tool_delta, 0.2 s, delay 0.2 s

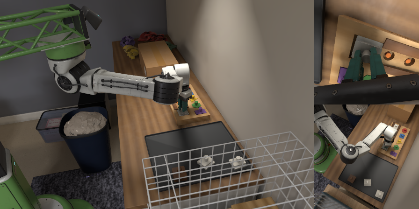R 83 789 1091, 0 100 0, -64 0 76, 18. Base. Camera 852, -4 57 82, 100 7 0

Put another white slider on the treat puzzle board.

R477542500500500500482
